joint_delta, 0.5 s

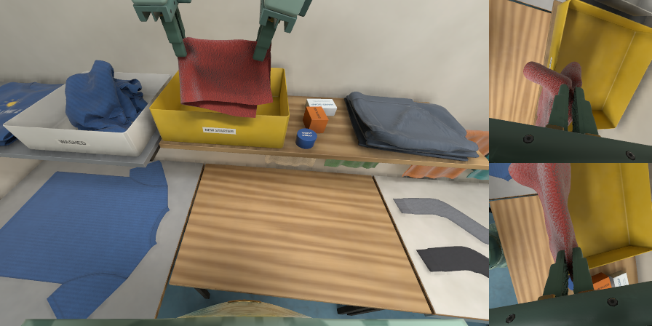R joints 120 21 -90 85 -106 99 -52, 489 -28 700, 32 23 -92, 95 -6 31, 8. L joints 128 25 -102 82 -105 107 107, 506 121 700, 30 -2 -96, 95 -7 30, 7. Torso joints 538. Base. Head 0 48. Camera 98 0 824, 67 0 -74, 0 -100 0

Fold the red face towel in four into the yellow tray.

R476443482386460436461498 L460477497402465425463497
